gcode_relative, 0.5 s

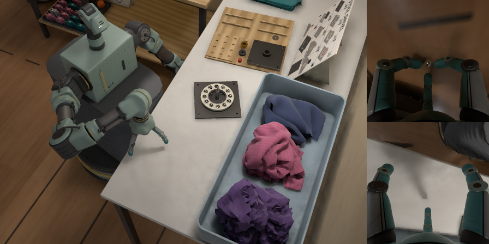R 443 -182 824, 0 0 -100, 0 100 0, 142, tips 0 -82 147, 71 41 147, -71 41 147. L 179 318 23, 0 0 -100, 81 59 0, 28, tips 0 22 133, 19 -11 133, -19 -11 133. Base. Camera 1063 -678 2110, -36 42 -83, 78 62 -2

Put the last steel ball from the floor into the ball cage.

T2 G91 G1 X0.2 Y0.5 Z-7.7 A0.0 B0.0 C0.0 S28.2
